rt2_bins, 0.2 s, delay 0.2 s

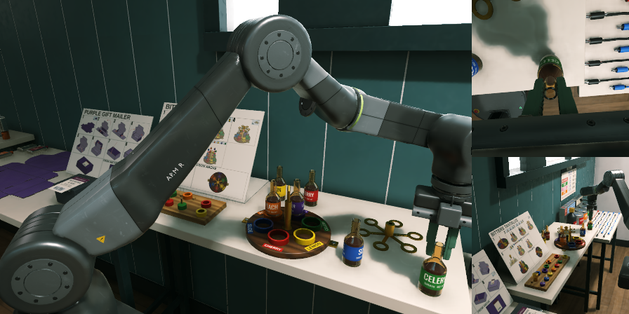R 496 -514 97, 1 0 -100, 0 -100 0, 17. Base. Camera -147 -441 494, 81 47 -35, 49 -87 -2

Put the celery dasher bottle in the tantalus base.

0 135 142 147 128 128 128 255 128 128 128
